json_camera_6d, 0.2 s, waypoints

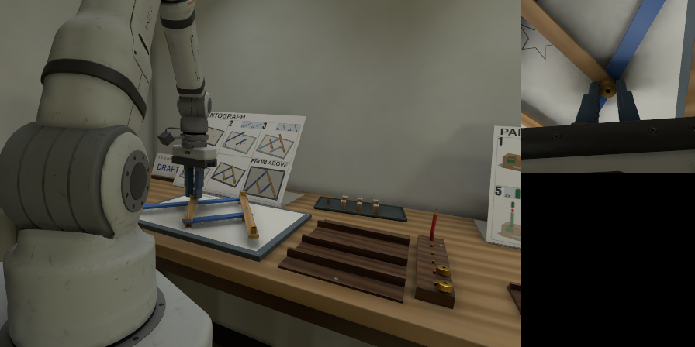R -173 50 799, -5 98 18, -86 -13 50, 19. Camera 1038, 5 -98 -18
{"arm": {"position": [-0.173, 0.050, 0.799], "rotation": [-0.512, 0.130, -0.849, -0.858, -0.133, 0.496], "gripper": 0.019}}

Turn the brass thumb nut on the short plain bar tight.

{"arm": {"position": [-0.173, 0.051, 0.800], "rotation": [-0.865, 0.046, -0.499, -0.499, -0.179, 0.848], "gripper": 0.011}}
